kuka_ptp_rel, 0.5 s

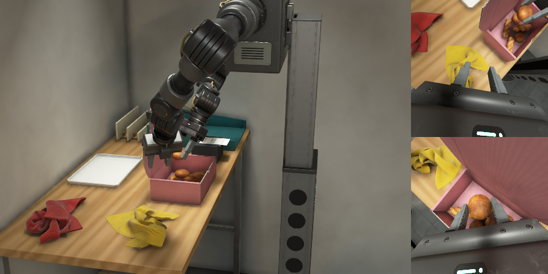R joints 32 8 -97 108 -5 -73 -120, 303 116 134, 40 44 -81, 75 -66 1, 51. L joints 37 90 -89 125 -17 -5 -133, 296 391 207, 28 -47 -84, -86 -51 0, 41. Torso joints 945. Base. Camera -165 1893 828, 19 -93 -33, -98 -20 0

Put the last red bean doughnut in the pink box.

R: PTP_REL {A1 -1.01, A2 -8.63, A3 2.57, A4 -13.00, A5 -3.52, A6 6.11, A7 -0.47}
R: GRIP(50.2)
L: PTP_REL {A1 0.01, A2 -0.02, A3 0.01, A4 0.20, A5 -0.03, A6 -0.26, A7 0.06}
